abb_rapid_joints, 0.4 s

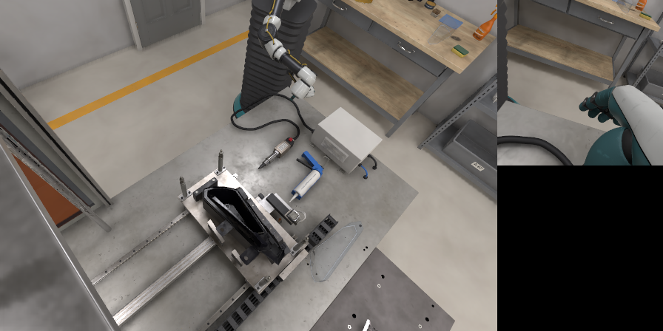R joints 10 61 67 107 -99 -74, 312 -495 145, -25 26 -93, 45 88 13, 95, tips 15 -8 124, 21 102 125, 4 102 125, -13 102 121, -28 101 104. Torso joints 439. Base. Camera 455 -1635 1182, -14 49 -86, 88 46 11
MoveAbsJ [9.8,61.4,66.9,106.7,-99.4,-74.3], vmax, fine, tool0;
g_MoveTo 94.6;
Set_thumb [15.0,-7.7,124.2];
Set_index [21.3,102.1,125.2];
Set_middle [3.7,101.6,125.1];
Set_ring [-12.6,101.9,121.3];
Set_little [-27.5,100.6,104.3];
Set_torso [439.0];
Set_base [0.0,0.0,0.0];

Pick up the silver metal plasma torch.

MoveAbsJ [7.9,62.7,72.1,103.4,-101.8,-89.0], vmax, fine, tool0;
g_MoveTo 94.8;
Set_thumb [15.0,-7.9,124.2];
Set_index [21.3,102.2,125.2];
Set_middle [3.7,102.3,124.8];
Set_ring [-12.5,102.1,121.3];
Set_little [-28.2,100.4,103.9];
Set_base [0.0,0.1,0.0];
